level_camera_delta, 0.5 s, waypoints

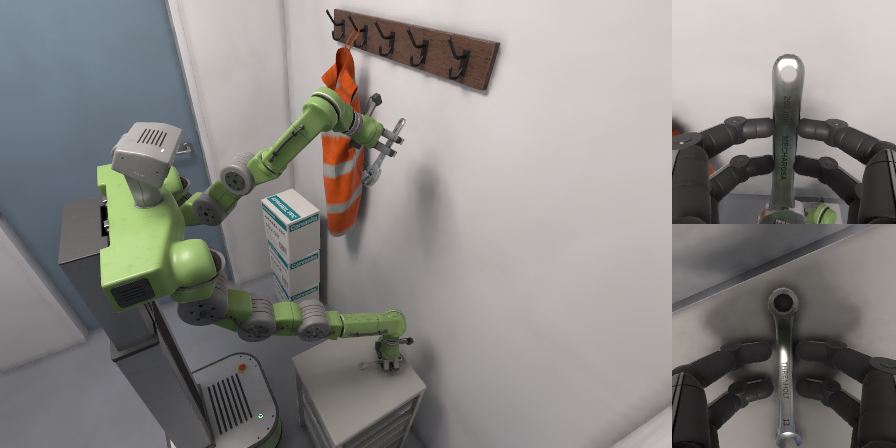R 221 1209 685, 0 100 0, 18 0 -98, 19, tips 18 -17 131, 18 18 131, -18 18 131, -18 -18 131. L 163 386 858, 73 51 45, 52 0 -85, 16, tips 18 17 130, 18 -15 130, -18 -15 130, -18 16 130. Camera 1824, 2 62 79, 100 -2 0

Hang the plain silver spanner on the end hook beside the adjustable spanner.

R500500500500500500487t500507500i500494500m500495499r500504499 L499500500500500500485t500491496i500516492m500517490r500482490
